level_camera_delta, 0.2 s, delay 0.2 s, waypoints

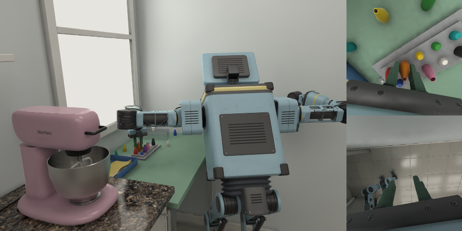R 745 493 1540, 0 100 0, 98 0 -19, 42. L -233 561 1485, 1 100 0, 91 -1 41, 24. Base. Camera 609, -1 24 97, 100 3 0

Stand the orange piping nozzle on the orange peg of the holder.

R500500500500500500500 L500518500500500500495 B499500500
